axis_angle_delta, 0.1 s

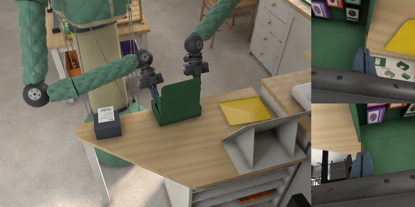R 564 97 133, 66 -2 -75, 3 100 0, 2. L 603 297 159, 42 -9 -90, 22 98 0, 2. Camera 1492 -291 1068, -67 28 -69, 42 91 -5

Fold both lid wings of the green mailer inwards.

right position: -0.6 0.7 -0.5; rotation: 0.00 -0.58 -0.82 8.1; gripper: 0.0
left position: -0.8 -0.3 -0.5; rotation: -0.13 -0.57 0.81 8.1; gripper: 0.0
